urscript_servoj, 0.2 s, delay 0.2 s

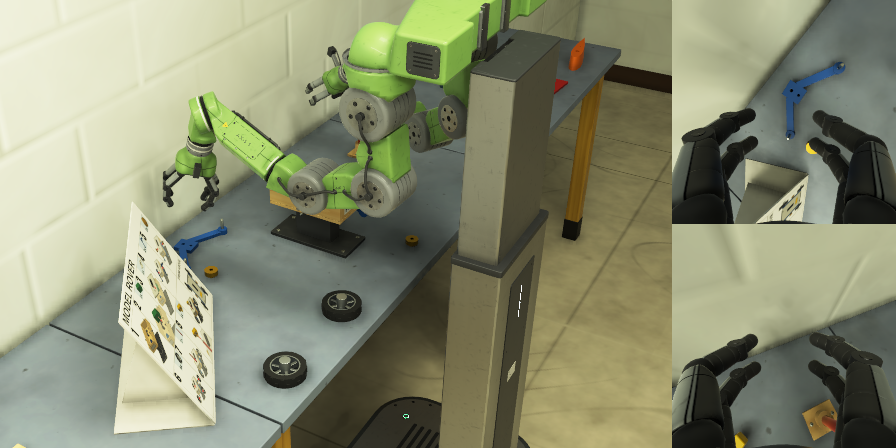R joints 29 -11 53 69 26 -72 102, 615 -470 184, 71 -29 -64, -38 -93 0, 57, tips 18 -36 146, 18 36 147, -18 37 147, -18 -37 146. L joints -4 -6 66 54 38 -118 83, 597 169 165, 31 1 -95, -73 -64 -24, 63, tips 18 40 147, 18 -40 147, -18 -39 147, -18 39 147. Torso joints 750. Base. Camera -684 1652 1293, 43 -73 -53, -86 -51 0
servoj([0.5131, -0.1935, 0.9337, 1.1956, 0.4568, -1.2488, 1.7801]) # right
rq_move(140) # right
set_thumb([0.018, -0.036, 0.146]) # right
set_index([0.018, 0.036, 0.147]) # right
set_middle([-0.018, 0.037, 0.147]) # right
set_ring([-0.018, -0.037, 0.146]) # right
servoj([-0.0712, -0.1088, 1.1492, 0.9491, 0.6632, -2.0651, 1.4528]) # left
rq_move(127) # left
set_thumb([0.018, 0.040, 0.147]) # left
set_index([0.018, -0.040, 0.147]) # left
set_middle([-0.018, -0.039, 0.147]) # left
set_ring([-0.018, 0.039, 0.147]) # left
set_torso([0.750])
set_base([0.000, 0.000, 0.0000])

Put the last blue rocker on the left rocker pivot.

servoj([0.5151, -0.2150, 0.9808, 1.1697, 0.4593, -1.2478, 1.7774]) # right
set_ring([-0.018, -0.036, 0.146]) # right
servoj([-0.0916, 0.4059, 0.7209, 0.5579, 0.6606, -2.0003, 1.0016]) # left
rq_move(126) # left
set_middle([-0.018, -0.040, 0.147]) # left
set_ring([-0.018, 0.040, 0.147]) # left
set_torso([0.746])
set_base([0.000, 0.000, 0.0003])
